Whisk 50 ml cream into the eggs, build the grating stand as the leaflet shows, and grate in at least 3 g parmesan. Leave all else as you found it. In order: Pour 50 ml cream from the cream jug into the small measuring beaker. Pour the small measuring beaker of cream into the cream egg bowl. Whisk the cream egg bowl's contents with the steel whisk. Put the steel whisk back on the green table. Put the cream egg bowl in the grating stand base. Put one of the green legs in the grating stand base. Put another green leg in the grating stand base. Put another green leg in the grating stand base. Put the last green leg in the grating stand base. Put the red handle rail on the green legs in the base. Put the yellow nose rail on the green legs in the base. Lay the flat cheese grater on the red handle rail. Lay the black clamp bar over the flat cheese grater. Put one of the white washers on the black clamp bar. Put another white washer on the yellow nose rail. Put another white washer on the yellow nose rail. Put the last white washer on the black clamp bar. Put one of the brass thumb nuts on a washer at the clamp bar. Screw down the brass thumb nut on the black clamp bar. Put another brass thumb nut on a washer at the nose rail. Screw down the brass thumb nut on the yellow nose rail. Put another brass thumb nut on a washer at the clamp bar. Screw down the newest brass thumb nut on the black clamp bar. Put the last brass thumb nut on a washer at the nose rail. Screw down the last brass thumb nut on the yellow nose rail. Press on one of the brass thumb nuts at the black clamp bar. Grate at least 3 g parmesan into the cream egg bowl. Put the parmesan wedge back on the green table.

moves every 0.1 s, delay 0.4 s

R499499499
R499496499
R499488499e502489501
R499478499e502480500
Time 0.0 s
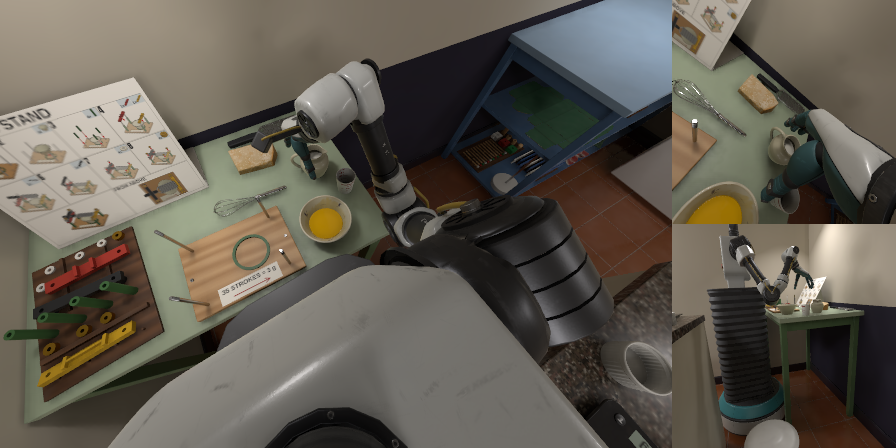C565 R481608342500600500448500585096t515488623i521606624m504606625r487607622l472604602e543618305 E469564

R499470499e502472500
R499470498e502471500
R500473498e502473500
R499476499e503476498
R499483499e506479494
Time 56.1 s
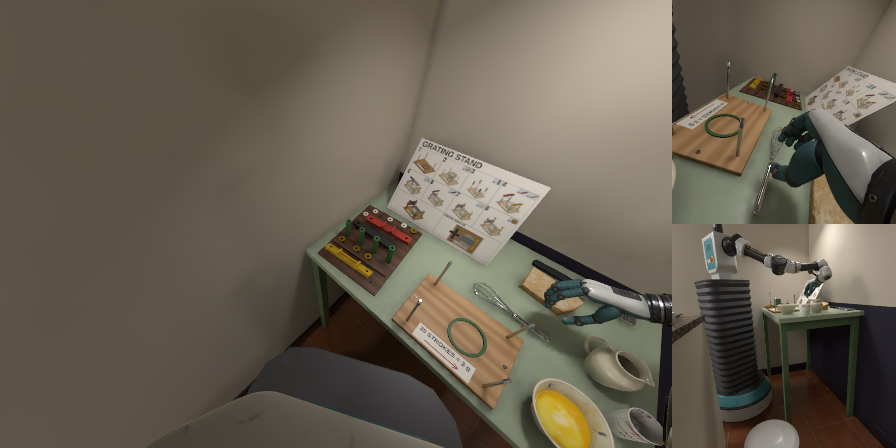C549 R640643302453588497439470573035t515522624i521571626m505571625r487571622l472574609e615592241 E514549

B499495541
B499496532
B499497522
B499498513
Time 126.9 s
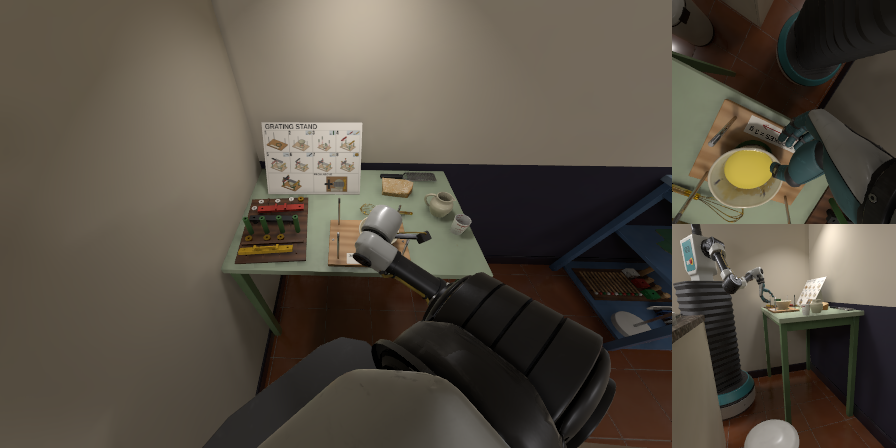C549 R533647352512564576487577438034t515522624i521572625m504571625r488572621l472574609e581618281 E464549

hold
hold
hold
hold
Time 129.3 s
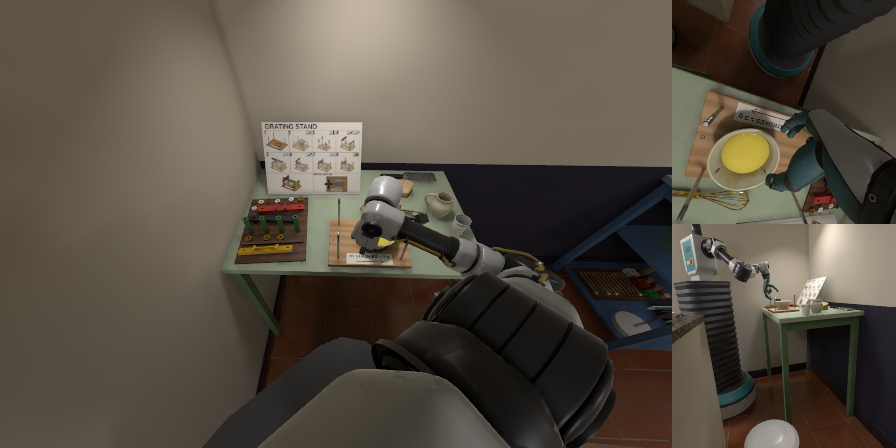C549 R527637361512572568463567436066t515507624i524589626m506587625r490540566l478539560e589602299 E464549

R468466532491512517500t500502500m500497500
R465468530491512516500t500499500i500499500
R462469529490512515500t500506499i500496499m500495499r500500499l501500499
R458472526489513513500t500502500i500499500m500499500l501500500
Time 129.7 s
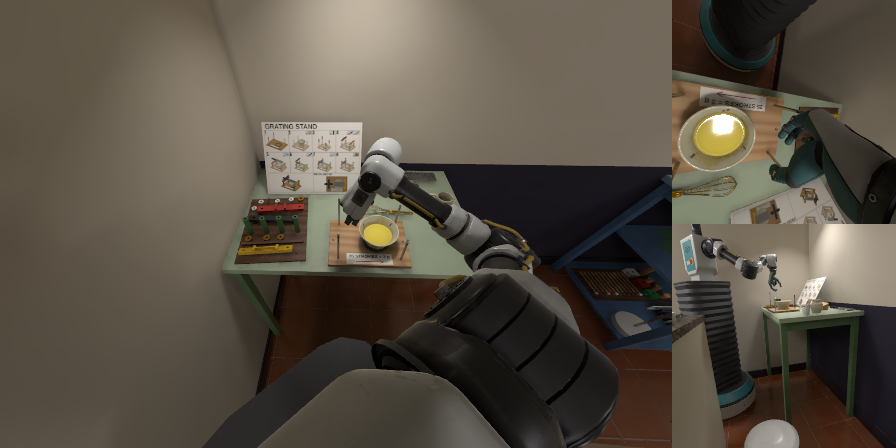C549 R517624373506581559440549438038t515520624i524575626m506572625r490540566l478539560e583597311 E464549

R455474525488513512500t500507499i500496499m500497499r500500499l500500499
R450479522488514510500t500498500i500501500m500502500r500500501l500499500
R448484519487515508500r500500501
R445492514487516505500m500502501
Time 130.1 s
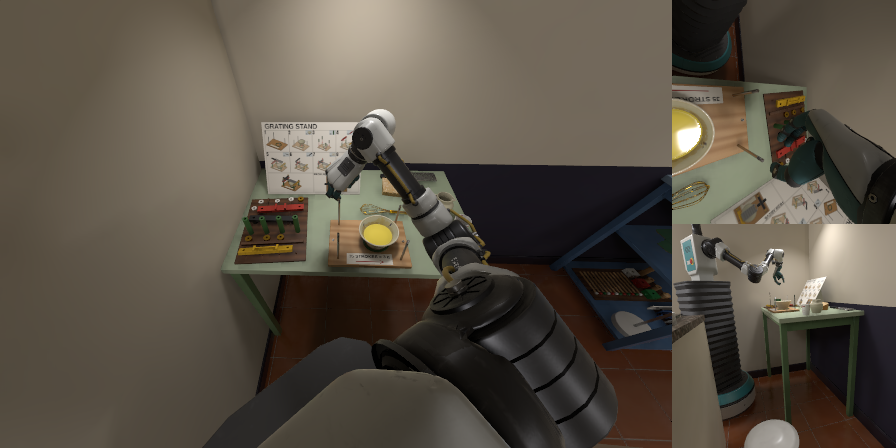C549 R504613384496588547422527444030t515524624i524570625m506569625r490540566l479539559e564602320 E464549

R443500509486516503500
R443511503487517501500
R444521499487517499500
R448533494489517497500
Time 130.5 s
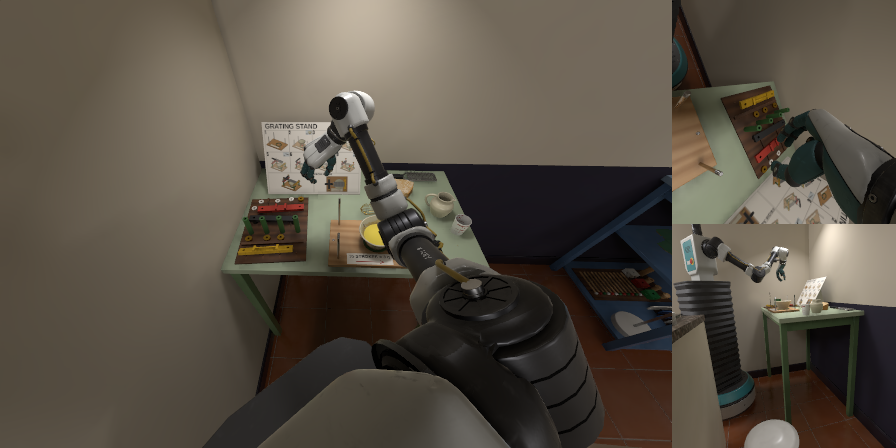C549 R486606392492594532410508456031t515524624i524570625m506570625r490540566l479539559e539600328 E464549

R454541491490516497500
R462549489491515497500
R470554489492514498500
R480558491494513500500
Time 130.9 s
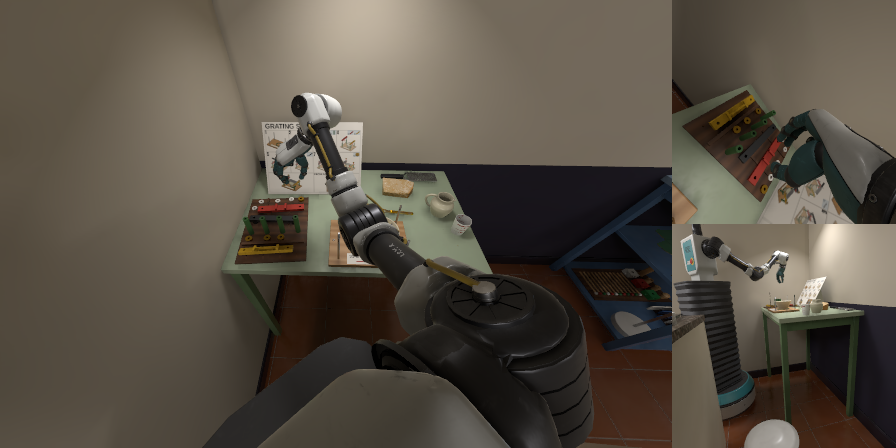C549 R463613393498599514402501478032t515523624i524570625m506570626r490540567l479539559e512596327 E464549

R487557493496512502500
R495540496498508502500
R498518497
hold
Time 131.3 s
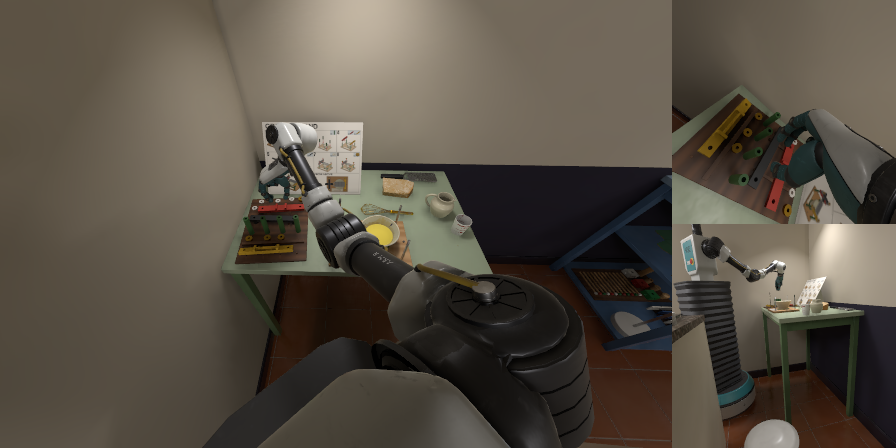C549 R450633389502600502400502496032t515523624i524570625m506570626r490540567l479539559e504600321 E464549

hold
hold
hold
R501498498
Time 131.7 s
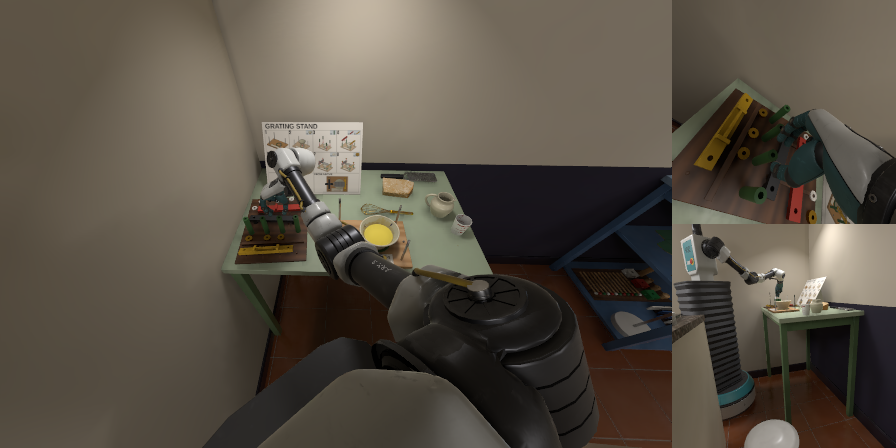C549 R449643388500600500400500503032t515523624i524570625m506570626r490540567l479539559e504604318 E464549

hold
R502497497
R501497498
hold
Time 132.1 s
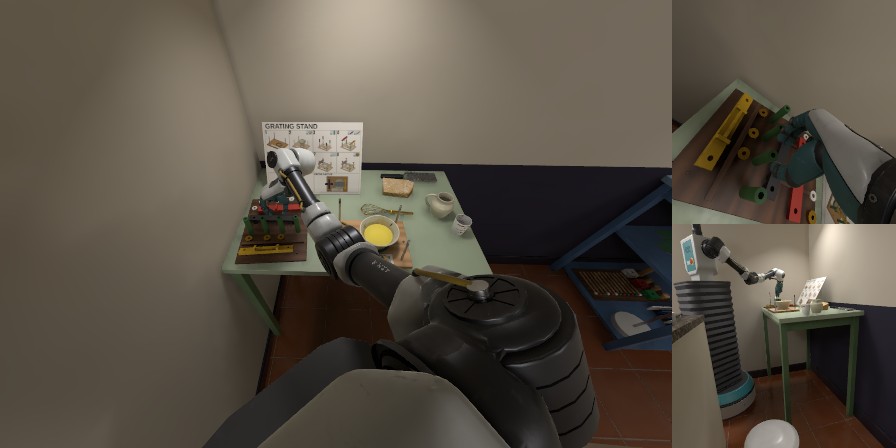C549 R449643388500600500400500503032t515523624i524570625m506570626r490540567l479539559e504604318 E464549

hold
R499509499
R498518499
R499523498
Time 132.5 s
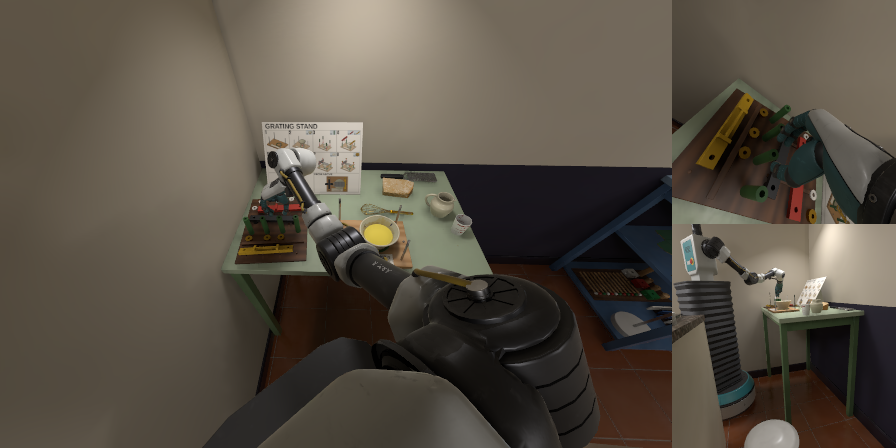C549 R449643388500600500400500503032t515523624i524570625m506570626r490540567l479539559e505604318 E464549

R499518498
R500511498
hold
hold
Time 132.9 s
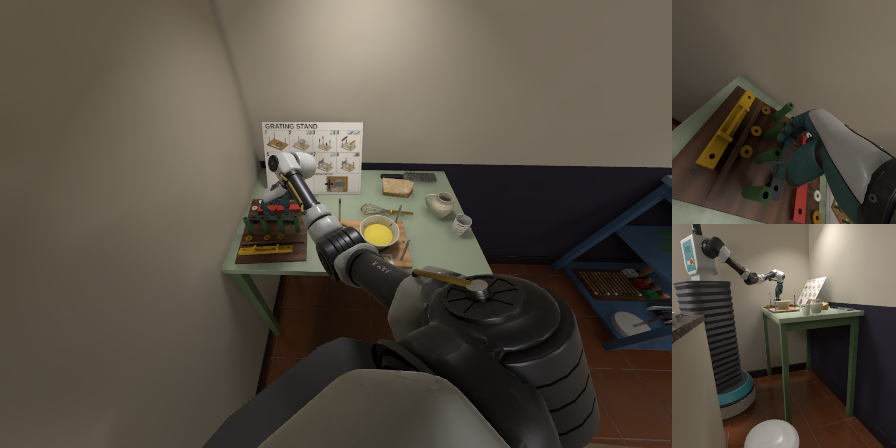C549 R449649388500600500400500503032t515523624i524570625m506570626r490540567l479539559e505604318 E464549

hold
Rt500504501i500496501m500494500
hold
Rt500505500i500495500m500494500
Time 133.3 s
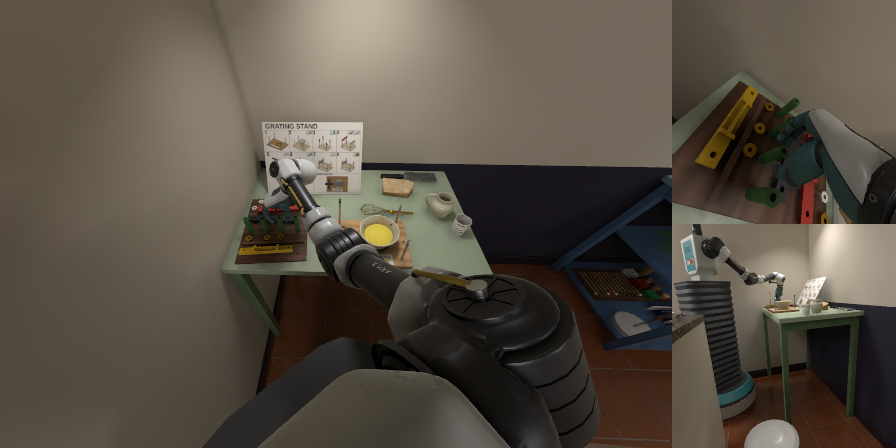C549 R449652388500600500400500503032t515523624i524570625m506570626r490540567l479539559e505605317 E464549

Rt500506500i500493500m500494500
Rt500506500i500493500m500494500
Ri500494500m500494500
Rt500501500i500493500m500499500
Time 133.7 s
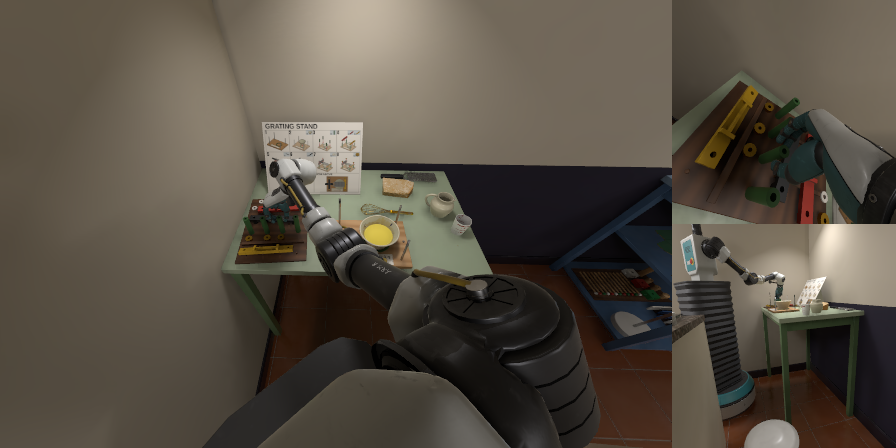C549 R449652388500600500400500503025t515526625i524567626m506565626r490540567l479539559e505605317 E464549

Rt500500499i500493499
Rt500507498i500497499m500496498r500500499
Rt501515496i499496498m499493497r500500497l500501498
Rl501500497
